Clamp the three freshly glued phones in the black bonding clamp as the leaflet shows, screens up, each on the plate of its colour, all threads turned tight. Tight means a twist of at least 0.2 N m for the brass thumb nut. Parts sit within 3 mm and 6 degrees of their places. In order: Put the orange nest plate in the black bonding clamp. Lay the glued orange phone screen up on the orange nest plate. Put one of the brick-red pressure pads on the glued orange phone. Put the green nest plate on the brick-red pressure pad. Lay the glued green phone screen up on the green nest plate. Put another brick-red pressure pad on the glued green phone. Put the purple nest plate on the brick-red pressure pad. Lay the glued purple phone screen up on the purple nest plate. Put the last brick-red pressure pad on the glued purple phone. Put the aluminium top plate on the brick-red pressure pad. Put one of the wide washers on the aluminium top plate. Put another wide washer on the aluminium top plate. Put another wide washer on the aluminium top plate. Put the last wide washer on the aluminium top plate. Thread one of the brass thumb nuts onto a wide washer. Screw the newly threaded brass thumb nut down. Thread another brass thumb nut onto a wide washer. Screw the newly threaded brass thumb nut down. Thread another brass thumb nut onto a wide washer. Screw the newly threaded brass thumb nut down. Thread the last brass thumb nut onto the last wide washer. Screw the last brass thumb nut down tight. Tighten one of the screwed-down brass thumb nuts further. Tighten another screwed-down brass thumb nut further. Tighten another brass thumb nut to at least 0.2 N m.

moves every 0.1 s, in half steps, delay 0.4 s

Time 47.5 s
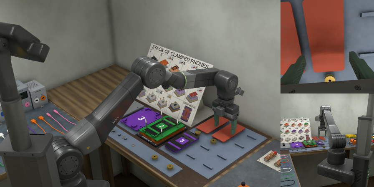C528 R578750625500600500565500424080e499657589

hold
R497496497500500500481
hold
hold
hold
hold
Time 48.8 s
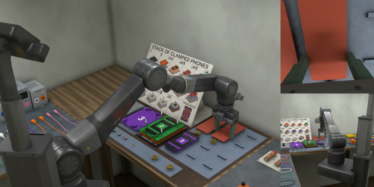C528 R578755625500600500565500424071e500660590

R435468488
R413486485
R397496486
R391498489
R390498493
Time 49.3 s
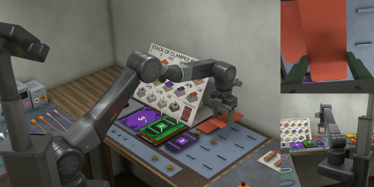C528 R574737625500600500565500424071e494649587

R390498501
R392498513
R395498521
R395498530
R398498535
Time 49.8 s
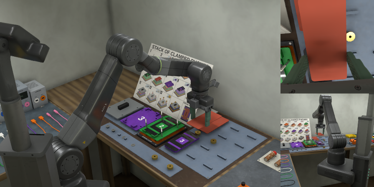C528 R548736622500600500565500424071e477630583

R403498538
R412500536
R433514526
R457528516
R479534507
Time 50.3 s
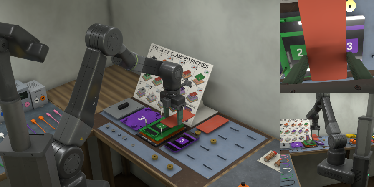C528 R520736628500600500565500424071e461621584

R493532501
R499518499
hold
hold
hold
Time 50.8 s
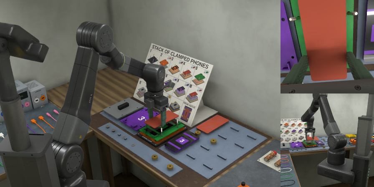C528 R504742635500600500565500424071e455621588

hold
R499512499
R499524499
R499526499
R497518497501500499510
R497508497501500499508
